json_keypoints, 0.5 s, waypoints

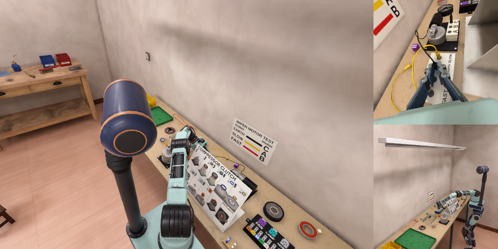R 571 311 77, 33 -70 -63, -92 -39 -4, 11. Base. Camera -166 -258 1048, 52 62 -59, 79 -62 5
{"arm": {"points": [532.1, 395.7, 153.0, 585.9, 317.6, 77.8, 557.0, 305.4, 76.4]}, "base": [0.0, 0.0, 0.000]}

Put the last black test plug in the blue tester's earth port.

{"arm": {"points": [533.6, 393.1, 133.4, 583.7, 315.7, 55.5, 559.6, 305.5, 54.6]}, "base": [0.1, 0.1, 0.000]}
